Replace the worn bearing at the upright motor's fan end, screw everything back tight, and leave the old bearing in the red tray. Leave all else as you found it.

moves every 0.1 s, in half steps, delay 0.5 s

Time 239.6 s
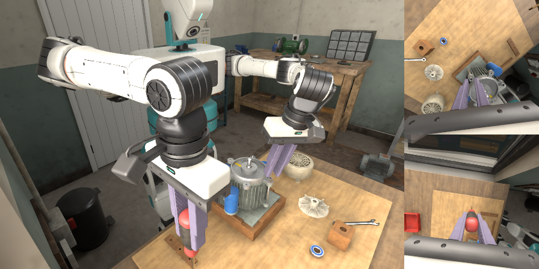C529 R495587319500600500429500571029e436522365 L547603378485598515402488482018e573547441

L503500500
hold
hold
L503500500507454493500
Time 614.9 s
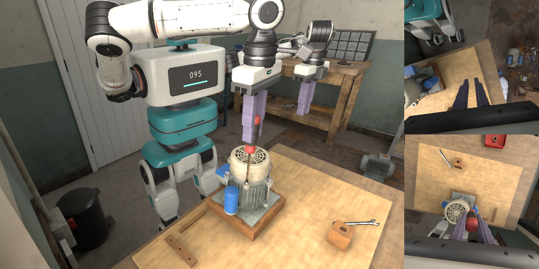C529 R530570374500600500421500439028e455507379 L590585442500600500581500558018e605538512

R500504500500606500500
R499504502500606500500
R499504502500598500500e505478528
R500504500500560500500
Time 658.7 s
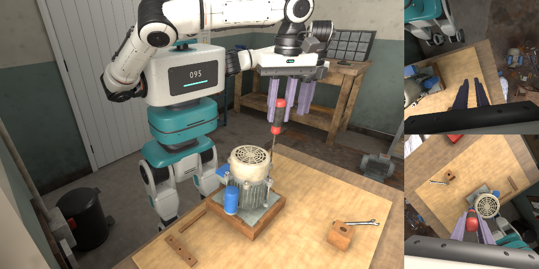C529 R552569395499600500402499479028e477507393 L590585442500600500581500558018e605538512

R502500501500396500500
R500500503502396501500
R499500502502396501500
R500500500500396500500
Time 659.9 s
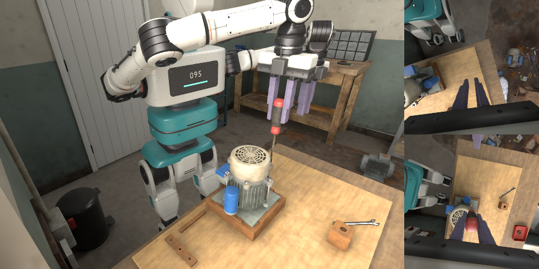C529 R552568396500600500586500448028e479517387 L590585442500600500581500558018e605538512

R502506501500440500500
R500512500
hold
R500506500500508500500
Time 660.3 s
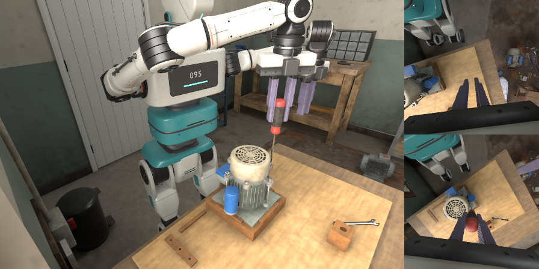C529 R551569396500600500597500525028e479520385 L590585442500600500581500558018e605538512

R500506500502544501500e498492503
R503506500502584501500
R502506501500602500500
R502506501500604500500
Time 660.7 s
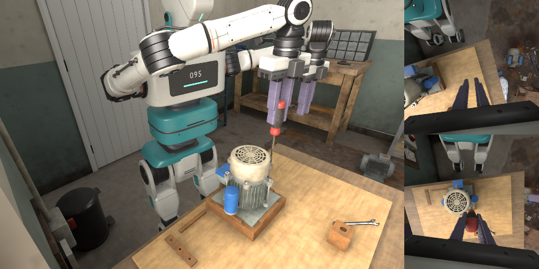C529 R551570396500600500587500549028e479521384 L590585442500600500581500558018e605538512

R501506498500606500500
R501506498500606500500
R503506500500606500500
R501506498500606500500
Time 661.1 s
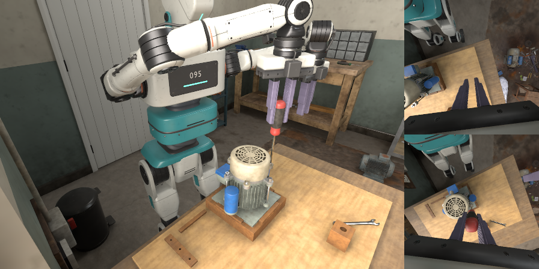C529 R551570396500600500600500499028e479519386 L590585442500600500581500558018e605538512

R501506498500606500500e496482509
R501506498500606500500
R501506498500606500500
R501506498500606500500
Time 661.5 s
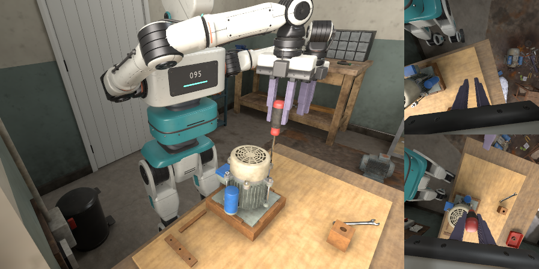C529 R552570396500600500570500428028e479517387 L590585442500600500581500558018e605538512

R500506500500606500500
R500506500500606500500
R500506500500604500500
R500506500500604500500e497480515
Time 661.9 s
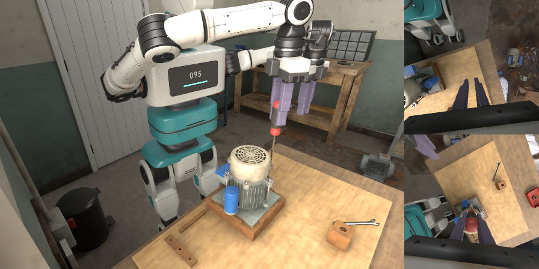C529 R552570395500600500498500400028e478513389 L590585442500600500581500558018e605538512

R500506500500606500500
R500506500499606502500
R500506500499606502500
R498504499500606500500
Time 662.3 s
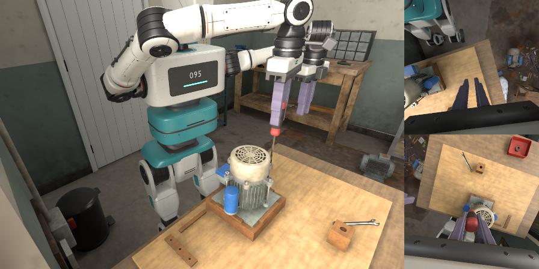C529 R552570395500600500427500431028e477510391 L590585442500600500581500558018e605538512

R498504499500606500500
R500504500500606500500
R499504502499606502500e500480524
R499504502499598502500
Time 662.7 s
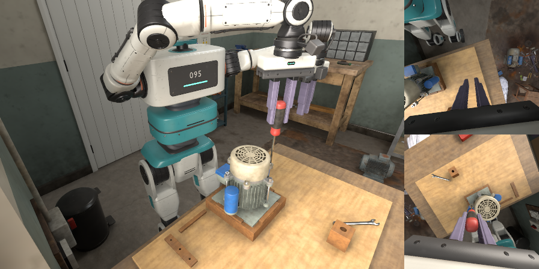C529 R552570395500600500400500504028e477507394 L590585442500600500581500558018e605538512

R499504502500560500500
R500504500500522500500
hold
hold
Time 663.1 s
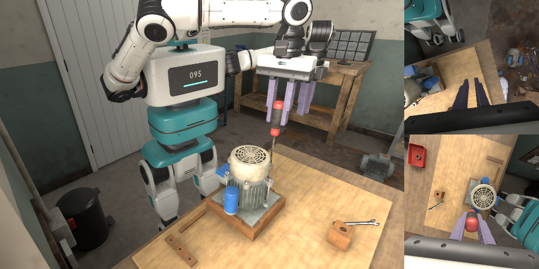C529 R551570395500600500433500574028e476503398 L590585442500600500581500558018e605538512

R500498500
R500492500500492500500
R500492500500456500500
R501496498500416500500
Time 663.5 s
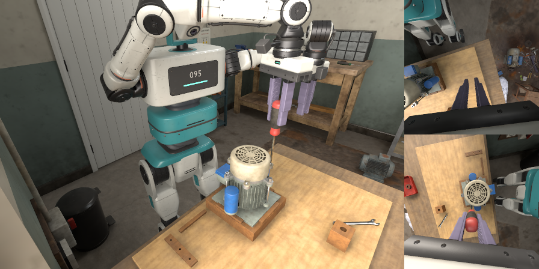C529 R551570395500600500456500590028e476501400 L590585442500600500581500558018e605538512

R501498498500400500500
R501498498500398500500
R501500498500398500500
R500500500500396500500
R502500501500396500500e503512490
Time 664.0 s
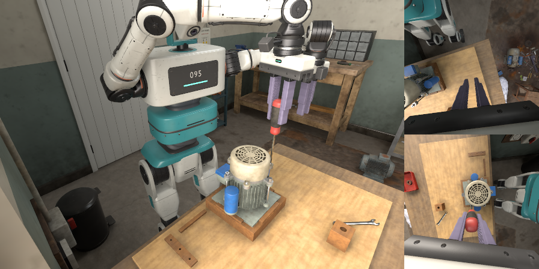C529 R551569396500600500436500577028e476503398 L590585442500600500581500558018e605538512

R502500501500398500500
R502500501500398500500
R500500500500396500500
R500500500500396500500
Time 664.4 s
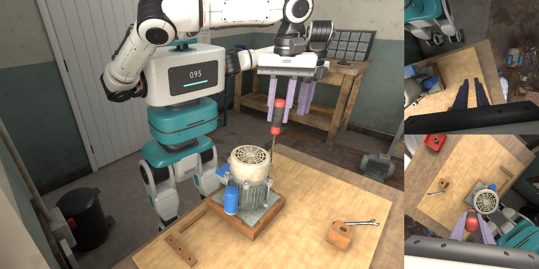C529 R551569395500600500400500508028e476507394 L590585442500600500581500558018e605538512

R502500501500396500500
R502500501500398500500
R502500501500398500500
R499500502500396500500e502510494
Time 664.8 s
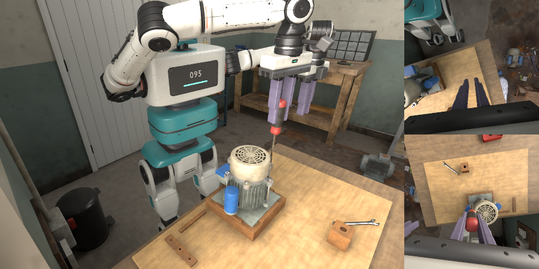C529 R552569395500600500424500435028e477510391 L590585442500600500581500558018e605538512

R499498502500396500500
R499498502500398500500
R499500502502398501500
R499500502500396503500
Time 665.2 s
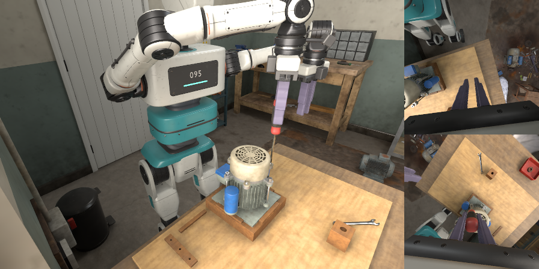C529 R552569395500600500493500400028e478514388 L590585442500600500581500558018e605538512

R500500500499396502500
R500500500500396500500
R497500500500396500500
R497500500500398500500e499506494
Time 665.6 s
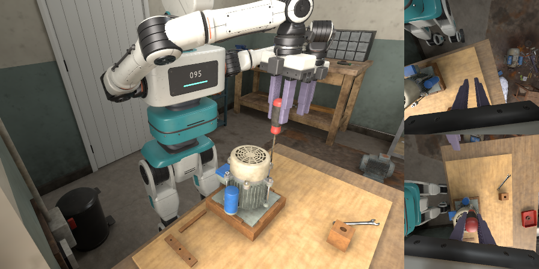C529 R552569396500600500566500425028e478516387 L590585442500600500581500558018e605538512

R500502500500404500500
R500506500500440500500
R499512502
R500508500500498500500
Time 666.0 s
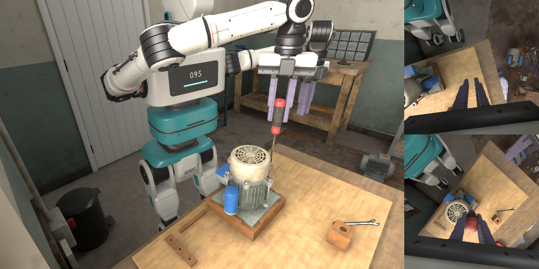C529 R552569396500600500600500495028e479520386 L590585442500600500581500558018e605538512

R500504500500506500500
R500506500502544501500
R503506500502584501500
R502506501500602500500
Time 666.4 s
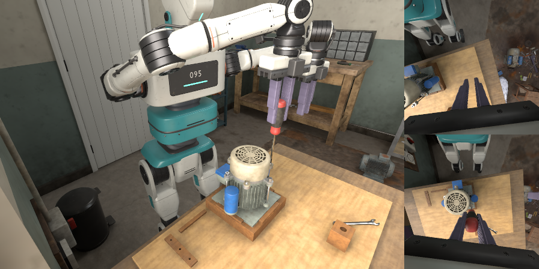C529 R551570396500600500587500549028e479521384 L590585442500600500581500558018e605538512

R502506501500606500500
R503506500500606500500e497486508
R503504500500606500500
R501506498500604500500
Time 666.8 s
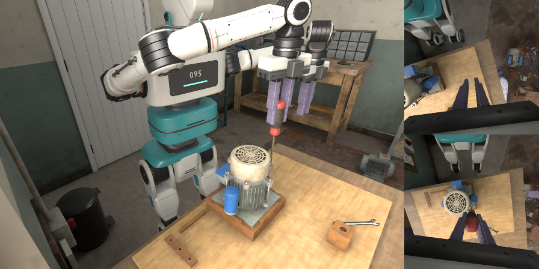C529 R551570396500600500596500528028e479520385 L590585442500600500581500558018e605538512

R501506498500604500500
R501504498500606500500
R501504498500606500500
R500504500500606500500e495482511
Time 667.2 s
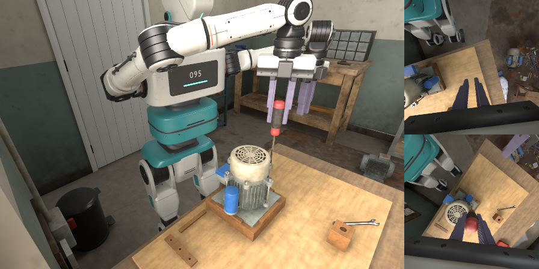C529 R552570396500600500588500452028e479517387 L590585442500600500581500558018e605538512

R500504500500606500500
R500504500500606500500
R500504500500606500500
R500504500500604500500
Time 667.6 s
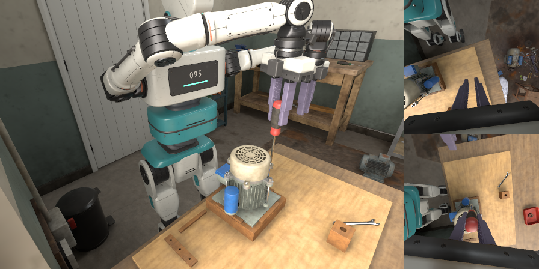C529 R552570396500600500527500404028e478515388 L590585442500600500581500558018e605538512

R500504500500604500500
R500504500499606502500
R500504500499606502500e497480518
R498504499500606500500
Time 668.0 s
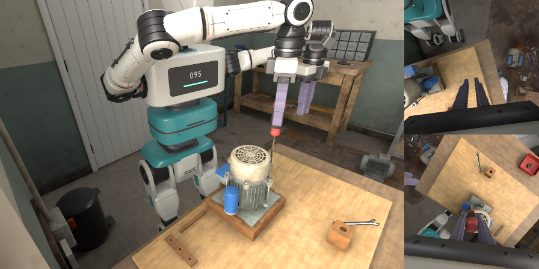C529 R552570395500600500450500413028e477511390 L590585442500600500581500558018e605538512

R498504499500604500500
R499504502500604500500
R499504502499604502500
R499504502499604502500e501482526
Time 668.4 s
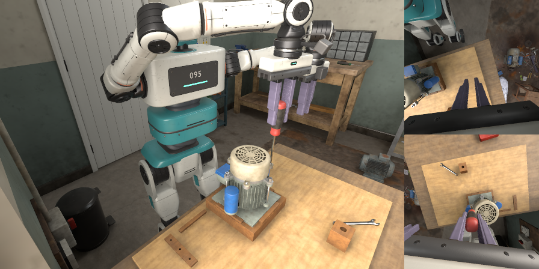C529 R552570395500600500403500475028e477508393 L590585442500600500581500558018e605538512

R500504500500598500500
R500504500500562500500
R500504500
hold
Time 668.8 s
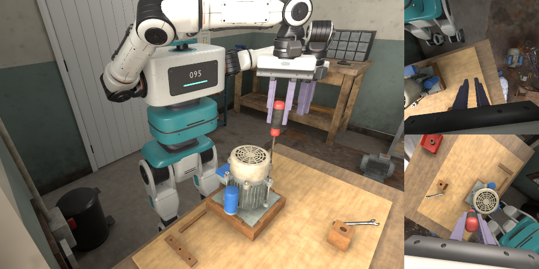C529 R551570395500600500414500551028e476504396 L590585442500600500581500558018e605538512

hold
R500498500
R500492500500494500500
R500492500500456500500
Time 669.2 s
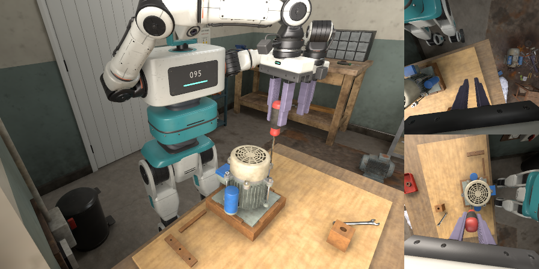C529 R551570395500600500455500589028e476502399 L590585442500600500581500558018e605538512

R501494498500416500500
R501498498500400500500
R501500498500398500500
R502500501500398500500
R502500501500398500500
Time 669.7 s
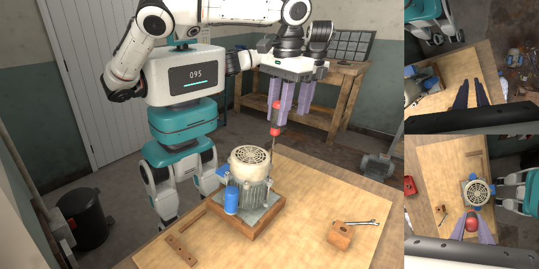C529 R551569395500600500449500586028e476502399 L590585442500600500581500558018e605538512

R503500500500396500500e503512492
R500500500500396500500
R500500500500398500500
R502500501500398500500
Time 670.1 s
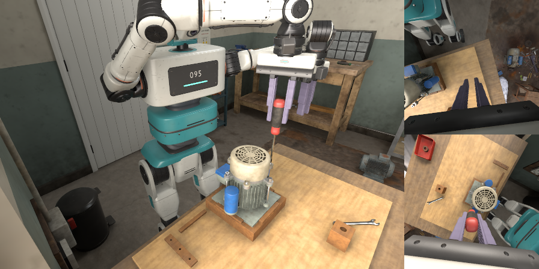C529 R551569395500600500404500528028e476506394 L590585442500600500581500558018e605538512

R502500501500396500500
R502500501500396500500
R499500502500396500500
R499500502500396500500
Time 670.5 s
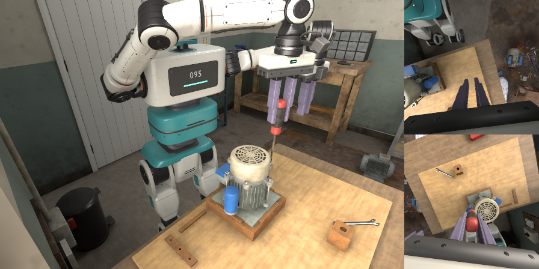C529 R552569395500600500413500451028e477509392 L590585442500600500581500558018e605538512

R499500502500398500500
R500500503502398501500
R500500503502396501500
R500500500500396500500e502506497
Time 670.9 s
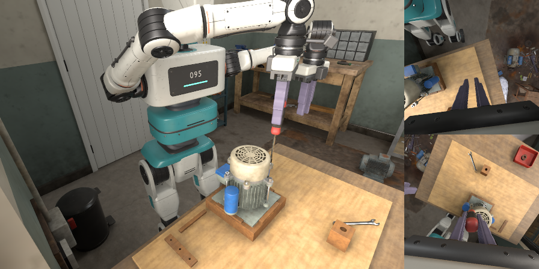C529 R552569395500600500474500403028e478513389 L590585442500600500581500558018e605538512

R498500499500398500500
R499498502500398500500
R499500502500396500500
R498500499500396500500
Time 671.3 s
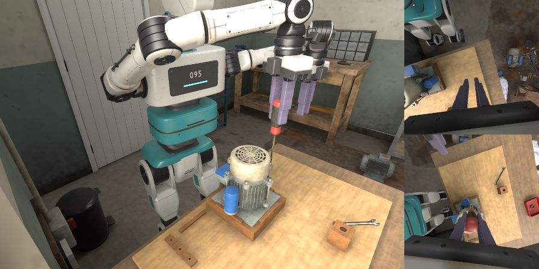C529 R552569396500600500550500414028e479517387 L590585442500600500581500558018e605538512

R498500499499396502500
R499500502499404502500
R499506502500440500500
R500512500
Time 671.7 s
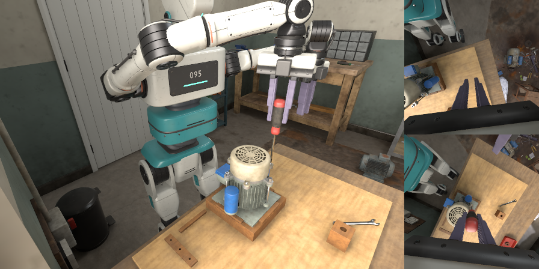C529 R552569396500600500597500475028e479519386 L590585442500600500581500558018e605538512

R500508500
R500506500500508500500
R500506500500544500500
R503506500502584501500
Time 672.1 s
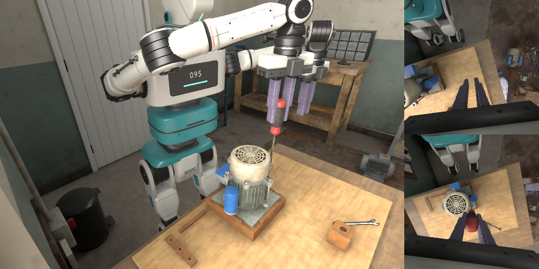C529 R551569396500600500589500546028e480521385 L590585442500600500581500558018e605538512

R503506500502602501500
R502506501500604500500e497484508
R502506501500606500500
R500506500500606500500
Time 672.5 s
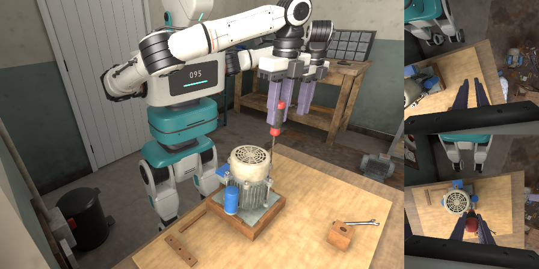C529 R551570396500600500590500543028e479521384 L590585442500600500581500558018e605538512

R501506498500606500500
R501506498500606500500
R501506498500606500500
R501506498500604500500
